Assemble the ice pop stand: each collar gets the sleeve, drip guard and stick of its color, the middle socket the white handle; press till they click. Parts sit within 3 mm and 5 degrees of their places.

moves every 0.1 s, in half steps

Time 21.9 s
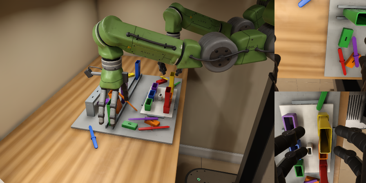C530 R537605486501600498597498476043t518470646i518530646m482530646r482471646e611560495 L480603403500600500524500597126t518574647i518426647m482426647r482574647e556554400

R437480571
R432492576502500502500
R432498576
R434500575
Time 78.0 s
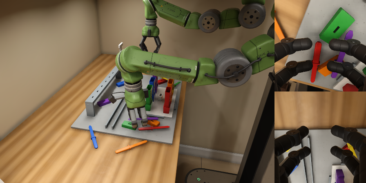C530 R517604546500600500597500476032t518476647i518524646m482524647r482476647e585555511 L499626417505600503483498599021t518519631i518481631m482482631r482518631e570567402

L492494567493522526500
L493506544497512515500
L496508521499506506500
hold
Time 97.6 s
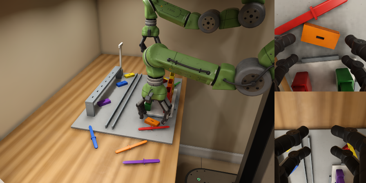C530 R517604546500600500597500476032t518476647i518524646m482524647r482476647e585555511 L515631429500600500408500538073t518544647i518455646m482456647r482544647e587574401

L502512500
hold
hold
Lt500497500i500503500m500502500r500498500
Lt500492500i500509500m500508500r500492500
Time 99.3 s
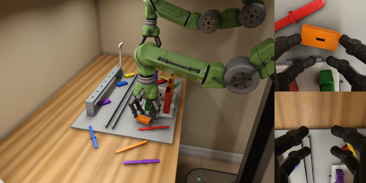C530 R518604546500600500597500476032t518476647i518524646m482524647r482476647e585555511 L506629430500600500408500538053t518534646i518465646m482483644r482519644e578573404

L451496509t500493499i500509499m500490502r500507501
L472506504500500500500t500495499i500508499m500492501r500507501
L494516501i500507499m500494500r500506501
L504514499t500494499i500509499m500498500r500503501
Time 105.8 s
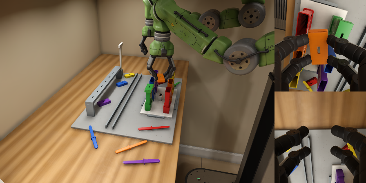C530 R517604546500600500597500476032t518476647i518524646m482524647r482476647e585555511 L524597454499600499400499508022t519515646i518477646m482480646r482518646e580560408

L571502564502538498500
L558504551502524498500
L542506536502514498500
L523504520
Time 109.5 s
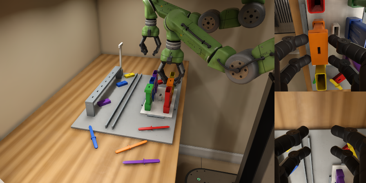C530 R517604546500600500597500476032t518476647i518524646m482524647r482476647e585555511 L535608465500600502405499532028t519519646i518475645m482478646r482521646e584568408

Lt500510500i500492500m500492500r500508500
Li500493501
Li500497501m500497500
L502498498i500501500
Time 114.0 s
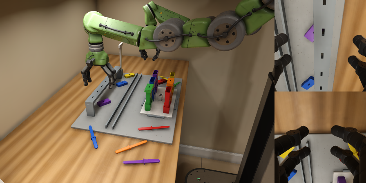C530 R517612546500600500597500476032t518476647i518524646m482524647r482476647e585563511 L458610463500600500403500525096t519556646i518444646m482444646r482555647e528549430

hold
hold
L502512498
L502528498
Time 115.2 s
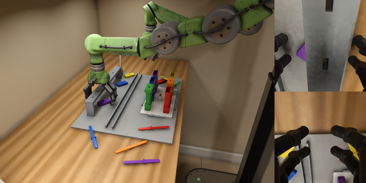C530 R517612546500600500597500476032t518476647i518524646m482524647r482476647e585563511 L458632463501600500403501525096t519556646i518444646m482444646r482555647e526552430

L503508497
hold
hold
L503496497
Lt500488500r500491500
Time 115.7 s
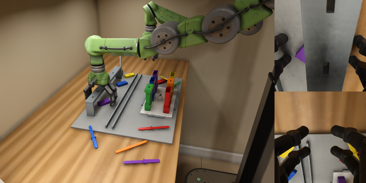C530 R517612546500600500597500476032t518476647i518524646m482524647r482476647e585563511 L458633463501600500403501525096t519556646i518444646m482444646r482555647e526552430

Lt500479501r500487501
Lt500483502r500488501
Lt500483500r500487499
Lt500484499r500487499
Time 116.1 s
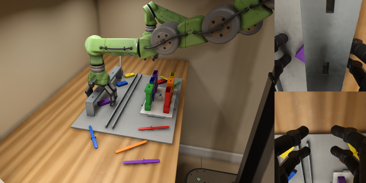C530 R517612546500600500597500476032t518476647i518524646m482524647r482476647e585563511 L458632463501600500403501525073t519533647i518444646m482444646r482540647e526552430

Lt500483499r500487499
Lt500485499r500488499
Lt500486498r500489499
Lt500485497r500490499
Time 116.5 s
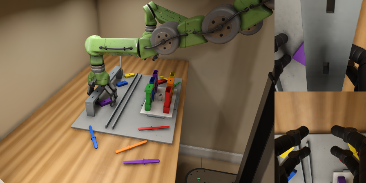C530 R517612546500600500597500476032t518476647i518524646m482524647r482476647e585563511 L458633463501600500403501525053t519513646i518444646m482444646r482526646e526552430

Lt500485496r500491499
Lt500486496r500491499
Lt499486495r500491498
Lt499489496r500491499
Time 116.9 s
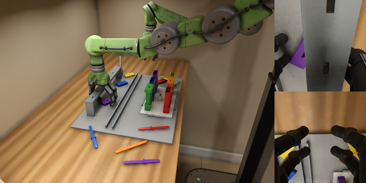C530 R517612546500600500597500476032t518476647i518524646m482524647r482476647e585563511 L458633463501600500403501525036t518496641i518444646m482443646r482515644e526552430

Lt500499499r500491498
Lt500504501r500492498
Lt500506502r500491497
L505498497500500498500r500492498
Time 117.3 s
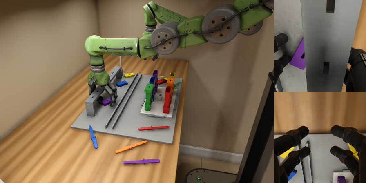C530 R517612546500600500597500476032t518476647i518524646m482524647r482476647e585563511 L458633463501600500403501525038t518498641i518444646m482443646r482505642e526552430

L507500496499500494500r500492498
L505498497499500494500r500495499
L505498497497500497500
L507498496497500497500
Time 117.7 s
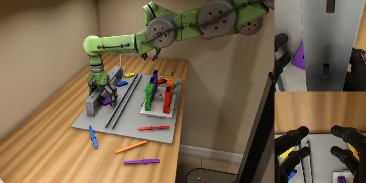C530 R517612546500600500597500476032t518476647i518524646m482524647r482476647e585563511 L458633463505600498403505525039t518499641i518444646m482443646r482499641e523546432

L507496496500500498500
hold
hold
hold
L505498497
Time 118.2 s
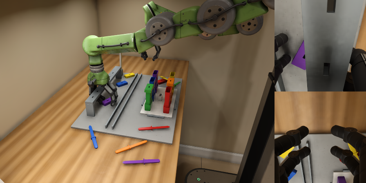C530 R517612546500600500597500476032t518476647i518524646m482524647r482476647e585563511 L459633463505600498403506525039t518499641i518444646m482443646r482499641e522545432

hold
hold
hold
hold
L507496496
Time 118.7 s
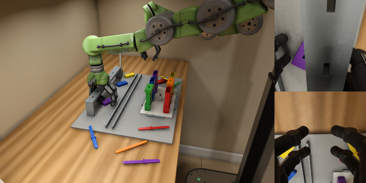C530 R517612546500600500597500476032t518476647i518524646m482524647r482476647e585563511 L458633463505600498403506525039t518499641i518444646m482443646r482499641e522544432

hold
hold
hold
L505496497t500503501i500505501m500506501r500504501
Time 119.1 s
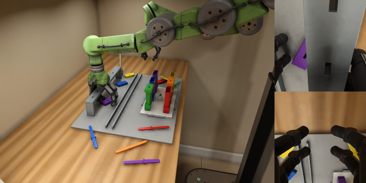C530 R517612546500600500597500476032t518476647i518524646m482524647r482476647e585563511 L459633463505600498403506525039t518499641i518444646m482443646r482499641e522545432

L505490497t500532505i500525500m500526500r500532506
L505484497t500537505i500519500m500519500r500537506
L505486497t500535503i500507500m500507500r500536504
Lt500523500i500492500m500492500r500526501
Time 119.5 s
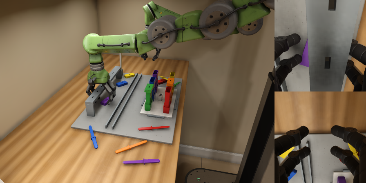C530 R517612546500600500597500476032t518476647i518524646m482524647r482476647e585563511 L459631463505600498403505525056t518534647i518462647m482462647r482532647e523547432

Lr500515500
L503496497
hold
hold
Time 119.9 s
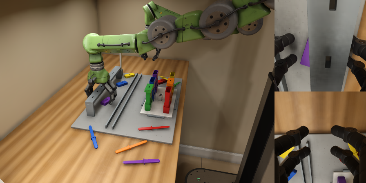C530 R517612546500600500597500476032t518476647i518524646m482524647r482476647e585563511 L459631463505600498403506525077t518547646i518454647m482454647r482546647e523547432

L502482498500500502500
L498464498
L498448498501500506500
L500438498502500508500
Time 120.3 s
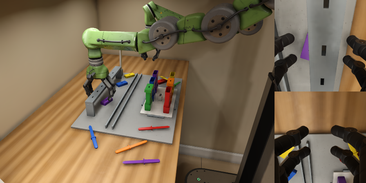C530 R517612546500600500597500476032t518476647i518524646m482524647r482476647e585563511 L458624463503600499403503525077t518547646i518453647m482453647r482547647e525549431

L503438497501500506500
L503442497
L503456497
L502468498
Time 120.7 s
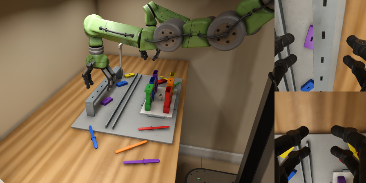C530 R517612546500600500597500476032t518476647i518524646m482524647r482476647e585563511 L458612463500600500403500525077t518547646i518453647m482453647r482547647e528549430

L502482498
hold
hold
hold
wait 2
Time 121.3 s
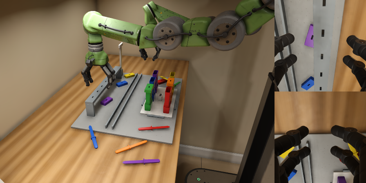C530 R517612546500600500597500476032t518476647i518524646m482524647r482476647e585563511 L458610463500600499403500525077t518547646i518453647m482453647r482547647e528548430

L502500500
hold
hold
hold
L520500496504512507500t500497500i500503500m500503500r500497500
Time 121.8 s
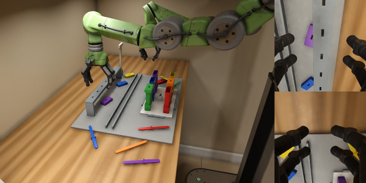C530 R517612546500600500597500476032t518476647i518524646m482524647r482476647e585563511 L457610463500600499403500525077t518547646i518453647m482453647r482547647e527548430

L536504494505528515500t500489500i500514499m500515499r500486499
L542508495504550526500t500497500i500504500m500504500r500496500
L536510494500568537500t500501500i500498500m500498500r500502500
L532514495497576544500i500494500r500506500
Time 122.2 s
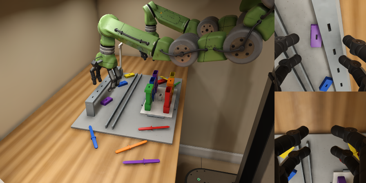C530 R517612546500600500597500476032t518476647i518524646m482524647r482476647e585563511 L464612462482598505419483556067t518542646i518459647m482460647r482541647e543562424

L528516496492576547500
L524518497486574548500
L520520496480572549500
L516524499476568550500
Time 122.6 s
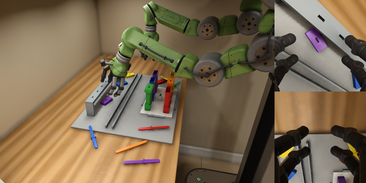C530 R517612546500600500597500476032t518476647i518524646m482524647r482476647e585563511 L468615462454588514471470591072t518544646i518456647m482456647r482544647e563576416

L514528499472564551500
L510528498470558551500
L508528498469548548500
L504528499477534536500
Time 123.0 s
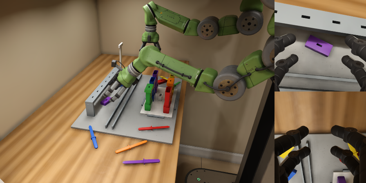C530 R517612546500600500597500476032t518476647i518524646m482524647r482476647e585563511 L470621463432570521520491597072t518544646i518456647m482456647r482544646e578584408

L498528500485522524500
L498516500
L502506500498502502500
L502500498
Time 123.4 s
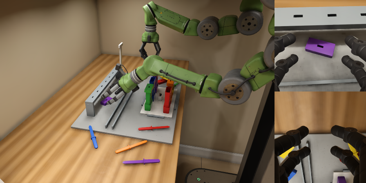C530 R517612546500600500597500476032t518476647i518524646m482524647r482476647e585563511 L469625463427564523530500595072t518544646i518456647m482456647r482544646e580585407

hold
hold
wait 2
L500498498
hold
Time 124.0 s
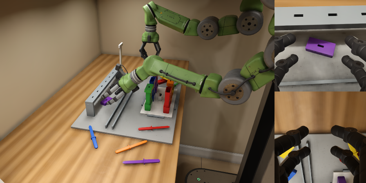C530 R517612546500600500597500476032t518476647i518524646m482524647r482476647e585563511 L469625463427564523530500595072t518544646i518456647m482456647r482544646e580585407

hold
L502500500
hold
L490506502
L473520510
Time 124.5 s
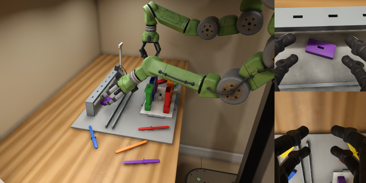C530 R517612546500600500597500476032t518476647i518524646m482524647r482476647e585563511 L467626463427564523530500595072t518544646i518456647m482456647r482544646e579585407

L466526511
L471522508
L483514506500500502500
hold
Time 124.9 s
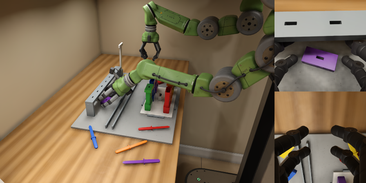C530 R517612546500600500597500476032t518476647i518524646m482524647r482476647e585563511 L462630465426564523530500595073t518544646i518455646m482455646r482544646e574585410

hold
hold
hold
Lt500494500i500506500m500506500r500494500
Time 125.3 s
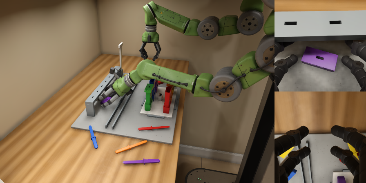C530 R517612546500600500597500476032t518476647i518524646m482524647r482476647e584563511 L462630465426564523530500595073t518544646i518455646m482455646r482544646e574585410

Lt500489500i500511500m500512500r500488500
Lt500489500i500512500m500513500
Lt500495500i500506500
L498504500t500497500i500505500r500495500
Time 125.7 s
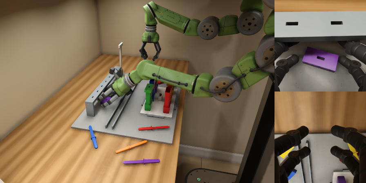C530 R517612546500600500597500476032t518476647i518524646m482524647r482476647e584563511 L462630465426564523529500596053t518533646i518463646m482458646r482539647e574585410

Li500505500m500511500r500495500
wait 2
Lm500506500
Lm500505500
hold
Li500501500m500501500r500499500
Lt500493499i500510499m500511500r500490499
Lt500485496i500522495m500523497r500478496
Lt500478493i500533490m500536492r500466491
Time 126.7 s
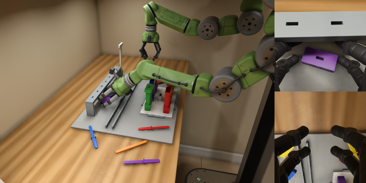C530 R517612546500600500597500476032t518476647i518524646m482524647r482476647e584563511 L462630465426564523529500596038t518525645i518471646m482458646r482533646e574585410

Lt500507501i500496501m500510500r500499501
Li500484504m500511500
Li500476505m500513500r500503501
L503502503i500482502m500515500r500503501
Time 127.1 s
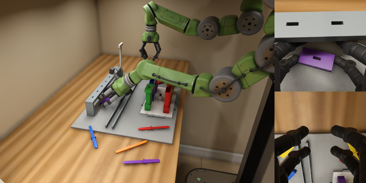C530 R517612546500600500597500476032t518476647i518524646m482524647r482476647e584563511 L462630465426564522530501596043t518530646i518472646m482458646r482530646e574585410

L508496500i500486501m500517499
L516490497m500519499
L523480493i500495500m500517498r500500501
L529474492i500499500m500514498r500495500
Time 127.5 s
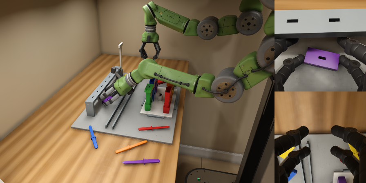C530 R517612546500600500597500476032t518476647i518524646m482524647r482476647e585563511 L464628464427564523530500595057t518532646i518459647m482469647r482540648e576585409

L530472489i500502500r500492500
L523464491i500505500m500510498r500490499
L511446496502498500500i500508499m500509498r500488498
L498434482503496497500m500508498r500486498
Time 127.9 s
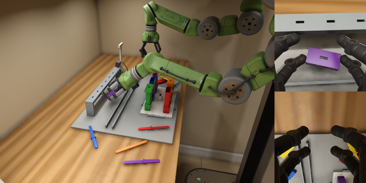C530 R517612546500600500597500476032t518476647i518524646m482524647r482476647e585563511 L469619463426564523530500595053t518532646i518463647m482470647r482541648e580585407

L488432453507494496500i500505500r500484498
L480452425510492498500m500508498r500483497
L475490403512490497500i500501500r500483497
L473518391509486496500m500509498r500482497
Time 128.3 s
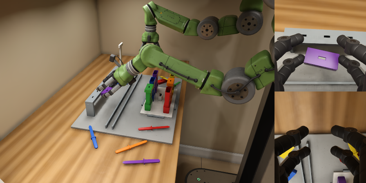C530 R517612546500600500597500476032t518476647i518524646m482524647r482476647e585563511 L465610448427564524524492597048t518532646i518468647m482467647r482537647e581583404

L472528389505480497500r500482497
L471528392500474498500
L471528394495468497500r500482496
L473526393493464497500m500513497r500482496
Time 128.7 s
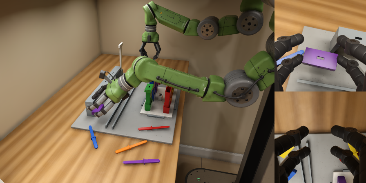C530 R517612546500600500597500476032t518476647i518524646m482524647r482476647e585563511 L458617424425566511506490599048t518532646i518468647m482465647r482535647e580584402

L473526393491462498500r500482496
L471528394490462500500m500515497r500482496
L471528394490464502500
L473526395492468502500m500516497r500482495
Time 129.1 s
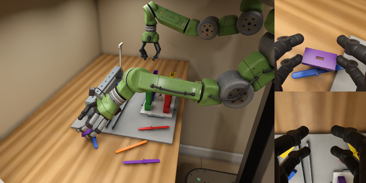C530 R517612546500600500597500476032t518476647i518524646m482524647r482476647e585563511 L452623400426566487480496598048t518532646i518468647m482464647r482534647e575585401

L474526399492472502500m500517497r500481496
L477524411492478502500m500518497
L480518425494484501500
L487516448497490503500m500519496r500481495
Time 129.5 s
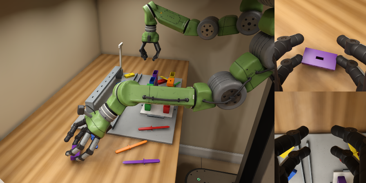C530 R517612546500600500597500476032t518476647i518524646m482524647r482476647e585563511 L446628380429565473464500593048t518532646i518468647m482464647r482534647e568584399

L497518476m500520496r500480495
L501516496
L502512502m500521496
L500506502500500500500m500522495r500479495
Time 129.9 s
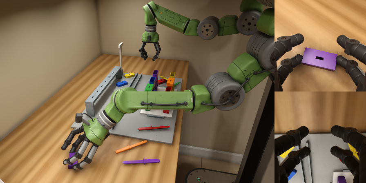C530 R517612546500600500597500476032t518476647i518524646m482524647r482476647e585563511 L445632377429564471462500593048t518532646i518468647m482464647r482534646e567585398

L502502502
Lm500523495
Lm500524495
Lr500478495
Lt500507500i500494500m500518496r500485496
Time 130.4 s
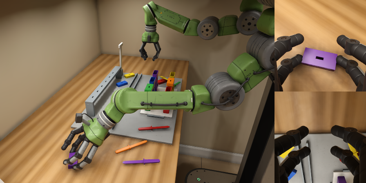C530 R517612546500600500597500476032t518476647i518524646m482524647r482476647e585563511 L445632377429564471462500593048t518532646i518468647m482464647r482534646e567585398

Lt500512500i500488500m500511498r500492498
Lt500511500m500509498r500494498
L502500500m500507498r500495499
Lm500506499r500497500
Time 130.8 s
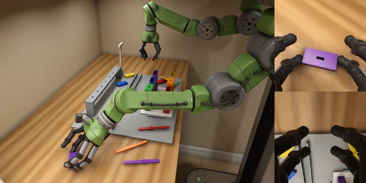C530 R517612546500600500597500476032t518476647i518524646m482524647r482476647e585563511 L445632377429564471462500593071t518544646i518457647m482465646r482536646e567585398

Lm500504499r500498500
Lm500502500r500499500
Lm500500499r500501500
Lm500498500r500502500
Lm500497500r500503500
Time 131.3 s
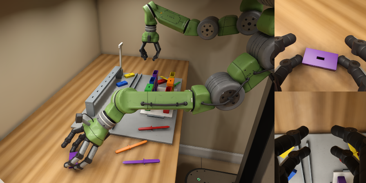C530 R517612546500600500597500476032t518476647i518524646m482524647r482476647e585563511 L445632377429564471462500593072t518544646i518456647m482463646r482537646e567585398

Lm500496501r500504500
Lm500495501r500506500
Lm500494501r500506501
Lm500493500
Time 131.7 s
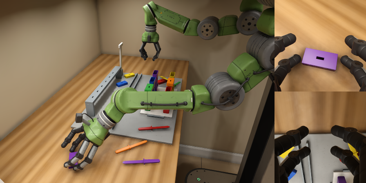C530 R517612546500600500597500476032t518476647i518524646m482524647r482476647e585563511 L445632377429564471462500593072t518544646i518456647m482459647r482543647e567585398

Lm500494500r500502500
Lm500495500
L506494501504496499500m500498500
L513484505513492495500r500501500
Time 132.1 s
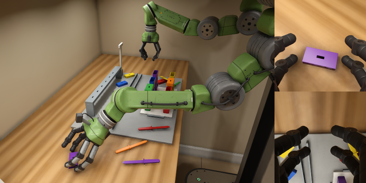C530 R517612546500600500597500476032t518476647i518524646m482524647r482476647e585563511 L446632378430566471460498592072t518544646i518456647m482455647r482544646e567585398

L513478505527480490500
L511484502541464483500m500501500
L504486501551454479500
L500488500552450475500
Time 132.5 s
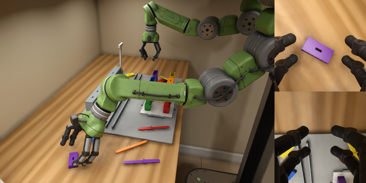C530 R517612546500600500597500476032t518476647i518524646m482524647r482476647e585563511 L448629378447582478436478573072t518544646i518456647m482455647r482544647e561581397

L500490500547446473500
L500490500543444472500
L500488498538442469500
L497488497536440468500
